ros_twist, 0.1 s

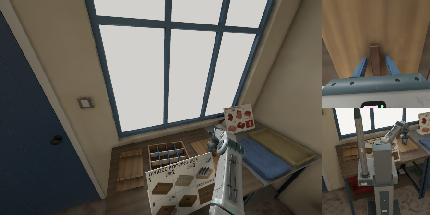R 670 -333 829, -1 0 -100, 28 -96 0, 48. Base. Camera 15 147 1632, 88 -3 -47, -3 -100 0

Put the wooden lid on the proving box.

twist: {linear: {x: 0.000, y: -0.001, z: -0.005}, angular: {x: 0.00, y: 0.00, z: 0.00}}
gripper: {position: 0.048}
cmd_vel: {linear: {x: 0.000, y: 0.000}, angular: {z: 0.00}}
